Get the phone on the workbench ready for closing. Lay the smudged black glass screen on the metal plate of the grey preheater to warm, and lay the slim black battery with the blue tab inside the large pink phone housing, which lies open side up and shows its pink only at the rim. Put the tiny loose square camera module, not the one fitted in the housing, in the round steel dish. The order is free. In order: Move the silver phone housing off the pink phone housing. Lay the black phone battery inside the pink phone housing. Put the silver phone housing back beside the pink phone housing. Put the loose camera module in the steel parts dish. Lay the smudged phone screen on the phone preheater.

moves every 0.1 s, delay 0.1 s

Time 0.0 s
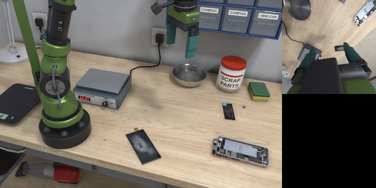C537 R532599441500600500547500412094e457535421

hold
R504504496500502500500
R509510491500505500500
R517518483500508500500
R524525476500511500500
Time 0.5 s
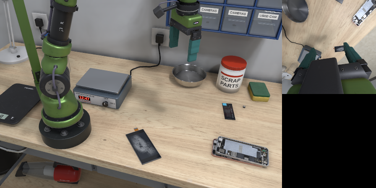C537 R535602438500600500542500409094e458536421

R529529471500514500500
R531532469500515500500
R532533469500515500500
R532533468500516499500
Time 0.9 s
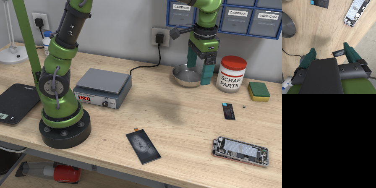C537 R546614426499600500525500403094e470540420

R532533468500516499500
R532533468500515499500
R532533469500515499500
R532533468500516500500
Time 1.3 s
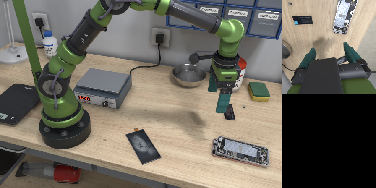C537 R561630410500600500498500400094e485550417

R531532469500515500500
R530531471499514499500
R527527475500513499500
R522522479500510499500
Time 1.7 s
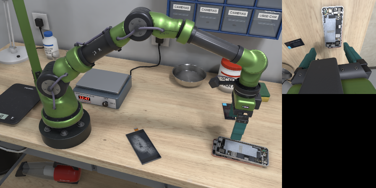C537 R575645397499600500475500403094e500565412

R516516484500507499500
R511510490500505499500
R506505495500503500500
hold
